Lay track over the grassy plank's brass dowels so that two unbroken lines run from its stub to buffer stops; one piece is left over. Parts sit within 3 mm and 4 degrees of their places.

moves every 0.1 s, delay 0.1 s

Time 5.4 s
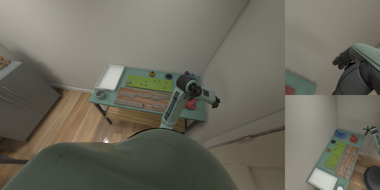C556 R591639336521596517596484478115t519487648i527625649m505626650r484626645e523656281

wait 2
Ri501500500m501500500r500488501
Ri502500500m502500500r500451492
Ri503500500m502500500r502431465
Rm502500500r503443438
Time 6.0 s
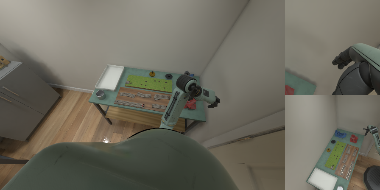C556 R591639336521596517596483478115t519487648i529625649m507626650r483588642e523656281

Rr504475447
Rr501496473
hold
Rr500500498
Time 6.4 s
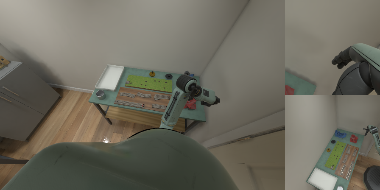C556 R591639336521596517596483478115t519487647i530625649m508626650r487548581e523656281

R500497500
R500491500e500491500
R500483500e500482499
R500477500e500478501
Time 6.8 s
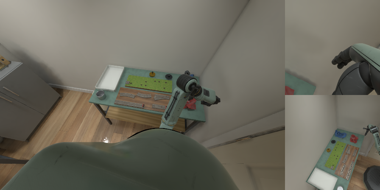C556 R591639336521596517596483478115t519487647i530625649m508626650r487548580e524657281

R500475499e502478503
R500477500e501479502
R500480500e500480500
R500481500e499480499
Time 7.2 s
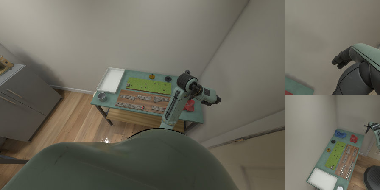C556 R591637336521596517596483478115t519487647i530625649m508626650r487548580e524657282

R500483500e498481497
R500490500e497486495
hold
hold
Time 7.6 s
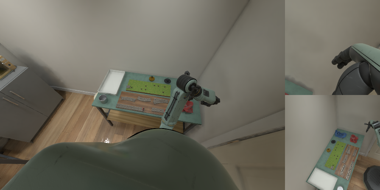C556 R591639336520596517596484478115t519487647i530625649m508626650r487548580e524656281

R500499500
hold
hold
B500500502
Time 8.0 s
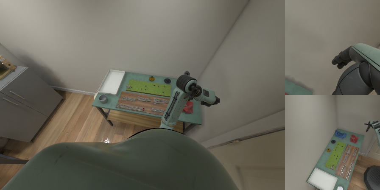C556 R591639336521596517596484478115t519487647i530625649m508626650r487548580e523656280

B500500509
B500500521
R499500501 B500500532
B500500541
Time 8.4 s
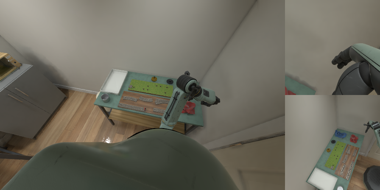C556 R591639336520596518596484478115t519487647i530625649m508626650r487548580e524656280

B500500549
R499500501 B500500556
B500500559
B500500560
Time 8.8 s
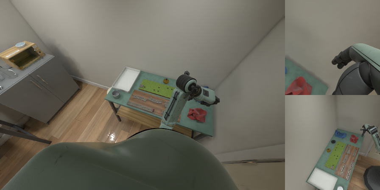C556 R591639337520596517596484478115t519487647i530625649m508626650r487548580e524656280

B500500560
B500500558
B500500553
B500500546
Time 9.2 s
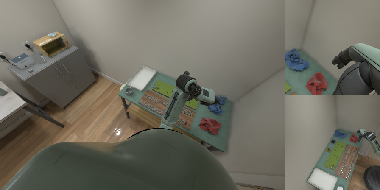C556 R591639337521596517596483478115t519487647i530625649m508626650r487548580e524656280

B500500537
B500500527
R501499499 B500500516
R501499498 B502500506
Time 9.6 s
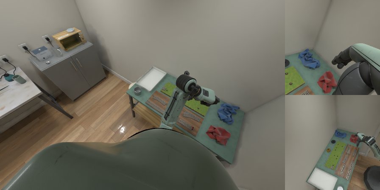C556 R591639337521596517596483478115t519487647i530625649m508626650r487548580e524656280

R501500499 B510500500
B524500499
B537500500
B545500500
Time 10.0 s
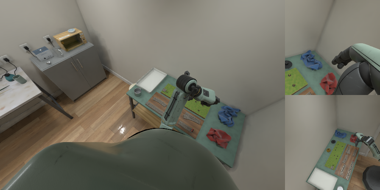C555 R591639337521596518596483478115t519487647i530625649m508626650r487548580e523656280

B547500500
B543500500
B534500500
B522500500
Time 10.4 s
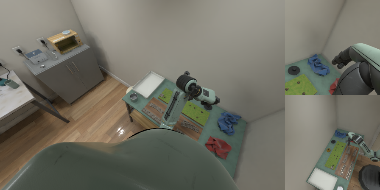C556 R591640336520596517596484478115t519487647i530625649m508626650r487548580e522656278

hold
hold
hold
hold
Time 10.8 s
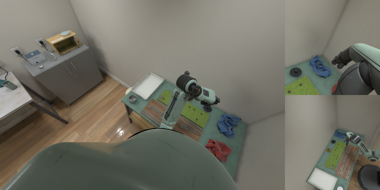C556 R591639337521596517596484478115t519487647i530625649m508626650r487548580e523656281

hold
R501513501501501500500t500501500i500498501m500499500
R500525499502502499500t500504501i500493501m500496500
R500535495506506497500t500507501i500490501m500493500
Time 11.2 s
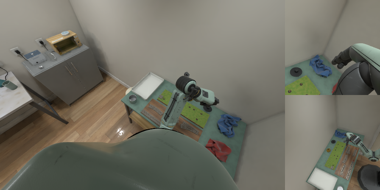C556 R591643336521596518596484477115t520488648i530624650m508625650r487548580e522657278

R501541494511511496500t500509501i500490500m500490500
R502543493514514496500t500510500i500491499m500490500
R503543492516517496500t500510500i500490500m500489500
R503541491518520497500t500510500i500490500m500490500
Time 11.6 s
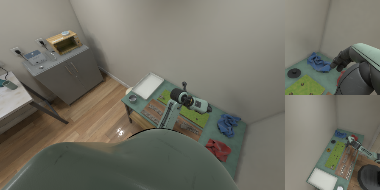C556 R592661335530591530589484457092t520500649i530609650m508613650r487548580e515662265

R503539490519522499500t500510500i500495500m500489500
R505538490518523502500t500504500i500496500m500495500
R506539490516525506500t500504500m500495500
R507538490515527510500t500501500i500499500m500499500
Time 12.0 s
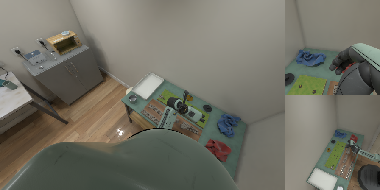C556 R595678331542581541569501428073t520509649i530601650m508602650r487548580e510664256

R509536491513527512500t500510500i500496500m500495500r500500498
R510535491511527514500t500501500i500499500m500499500r499500500
R511535493508527516500t500504500i500497500m500497500
R513534495503525518500t500498500i500501500m500501500r500500501
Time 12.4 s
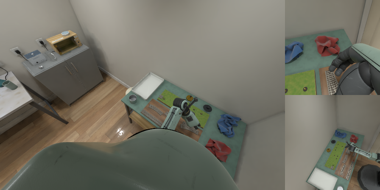C556 R599695327544581539531527409065t520514649i530598650m508598650r486548579e514663260

R513531498498520518500
R513528500496517517500
R511523500494514515500
R509519500494511513500t500499500
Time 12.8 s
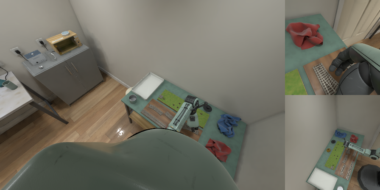C556 R604709325531592525494528404066t520514649i530599650m508599650r487548580e527658273

R507517500494510512500
R505514499493509512500
R503512499493508512500
R501511498494507511500
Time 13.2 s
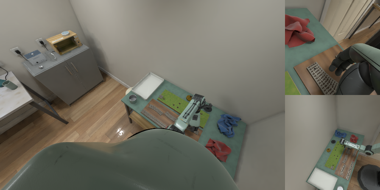C556 R606716324519597513477517404067t520513649i530599650m508599650r487548580e541649284

R499510496494506510500
R496508495495506508500
R493507494496505507500
R493506494498503505500
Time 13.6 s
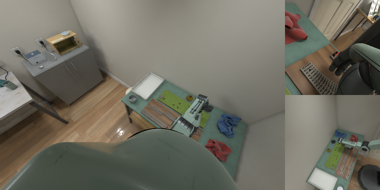C556 R604721322503600501465502406067t520513649i530599650m508599650r487548580e551639292

R496503497
R498501499500500501500
hold
hold
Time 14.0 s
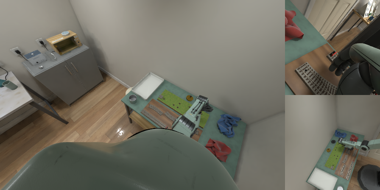C556 R603722321500600500463500407067t520513649i530599650m508599650r487548580e553638293

R500506502
R499512503
R498513503
R499511502
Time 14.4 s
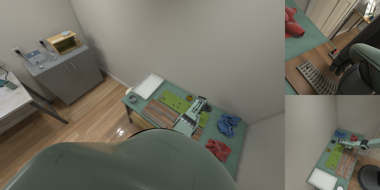C556 R602726322499600500463500407067t520513649i530599650m508599650r487548580e554635295

R500509501
R500508500
R500506500
R500505500
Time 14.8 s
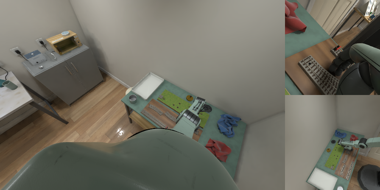C556 R602730322500600500463500407067t520513649i530599650m508599650r487548580e557630299

hold
Ri501500500
hold
hold
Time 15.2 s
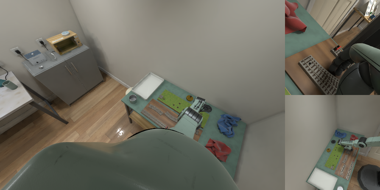C556 R603730323500600500463500407067t519514649i530600650m508600650r487548580e559627301

R499504499t500501500i500498500m500498500
R499502499t500505500i500495500m500495500
R499502499500500500500
Ri500495500m500495500
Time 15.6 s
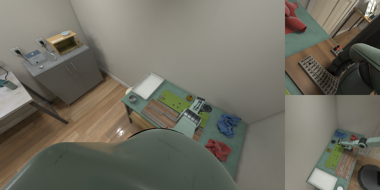C556 R602730322500600500463500407064t519514649i531598650m508597650r487548580e558629299

Rt500504500i500495500m500495500
Rt500504500i500495500m500495500
Rt500504500i500495500m500495500
Rt500504500i500495500m500495500
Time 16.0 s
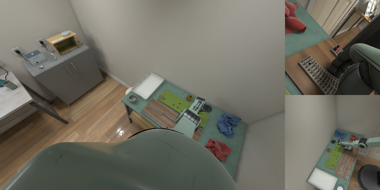C556 R602730322500600500463500407057t519517649i531595650m508591650r487548580e558630299

Rt500505500i500495500m500495500
Ri500495500m500499500
Rt500501500i500494500m500501500
Ri500494500
Ri500494500
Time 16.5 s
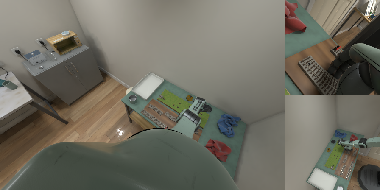C556 R602730322500600500463500407053t519518649i531590650m508589650r487548580e558630299

Rt500501500i500493500
Ri499493500
Rt500503500i499497499m500499500
Rt501507499i499496498m500497499r500500499
Rt501511499i499494499m500496499r500500496
Rm500496499
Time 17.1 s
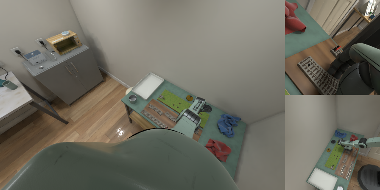C556 R602730322500600500463500407049t519519649i531587650m508588650r487548579e558630299

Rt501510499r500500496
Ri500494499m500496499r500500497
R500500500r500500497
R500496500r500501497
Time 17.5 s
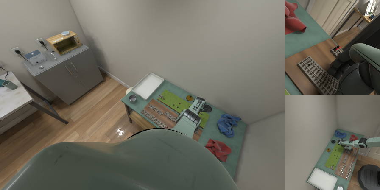C556 R602730322500600500463500407048t519519649i531586650m508587649r487548574e558630299

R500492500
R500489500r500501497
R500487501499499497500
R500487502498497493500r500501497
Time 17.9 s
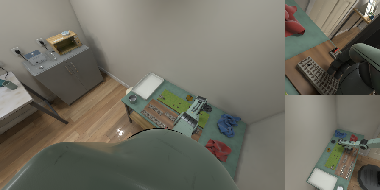C556 R602726322500600500463500407044t519522649i531584650m508586649r487549570e555634296

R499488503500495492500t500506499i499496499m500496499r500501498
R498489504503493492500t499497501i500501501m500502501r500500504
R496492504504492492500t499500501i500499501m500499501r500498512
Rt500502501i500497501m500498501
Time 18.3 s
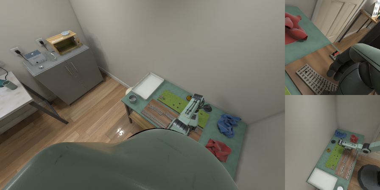C556 R602720324512599502472506404035t520528648i531581650m508584649r487550571e546643291

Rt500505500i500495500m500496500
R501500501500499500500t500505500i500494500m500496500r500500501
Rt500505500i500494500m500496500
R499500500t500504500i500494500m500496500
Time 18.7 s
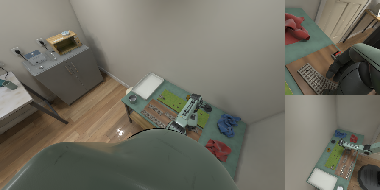C556 R602720324514599504475508403025t520533649i531575650m508579649r487548580e542646289

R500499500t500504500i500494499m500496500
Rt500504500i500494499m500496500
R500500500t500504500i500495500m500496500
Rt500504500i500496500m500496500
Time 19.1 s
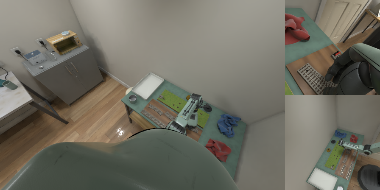C556 R602720324514599504475508403013t520538649i531567650m508574649r487548580e542646289

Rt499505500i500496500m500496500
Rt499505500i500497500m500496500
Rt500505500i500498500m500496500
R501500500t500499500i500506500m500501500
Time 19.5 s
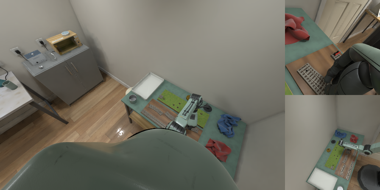C556 R602720324514599504475508403003t519544649i531563650m508569650r487548580e542646289

R502501501500501502500t500495500i500512501m500505500
R503501501499502504500t500491500i500514500m500509500
R503500500498504506500t500490500i500512500m500510500
R502501499498505508500t500489500i500510500m500511501
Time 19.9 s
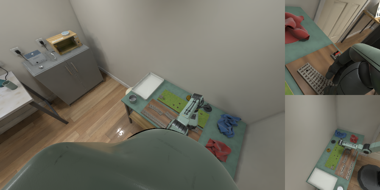C556 R603720325510599503473505404018t519538649i531575650m508575649r487548580e545644290

R500503498498504507500t500489500i500510500m500511500
R498504497499503506500t500489500i500510500m500511500
R498503498500502504500t500489500i500511500m500510500
Rt500489500i500511500m500510500
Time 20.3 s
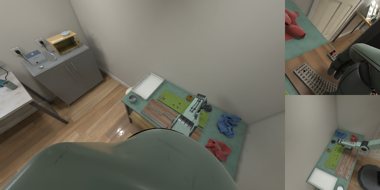C556 R602721323500600500467500406046t519524649i531589650m508589650r487548580e551638294

Rt500491500i500508500m500508500
hold
hold
hold
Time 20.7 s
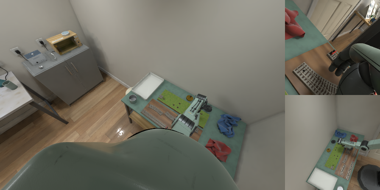C556 R602722323500600500466500406066t519514649i531598650m508599650r487548580e552637295

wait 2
R500507500
R500514500
R500515500
R500513500
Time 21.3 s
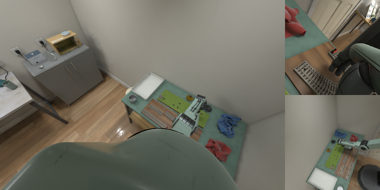C556 R602725323500600500466500406066t519514649i531598650m508599650r487548580e554635296

R500510500
R500507500
R500504500
hold
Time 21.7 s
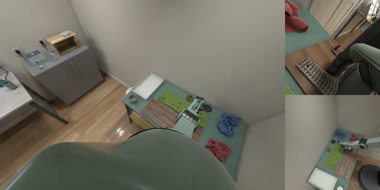C556 R602730323500600500466500406066t519514649i531598650m508599650r487548580e557630300

R500501500
Ri500501500
Rt500503500i500499500m500498500
Rt500506500i500495500m500495500
hold
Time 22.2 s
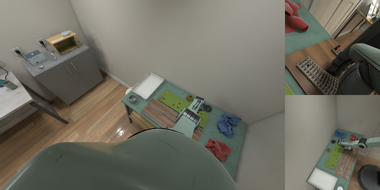C556 R602730323500600500466500406064t519515649i531598650m508598650r487548580e557629300

Ri500495500m500495500
Rt500504500i500495500m500495500
Rt500504500i500495500m500495500
Rt500504500i500494500m500495500
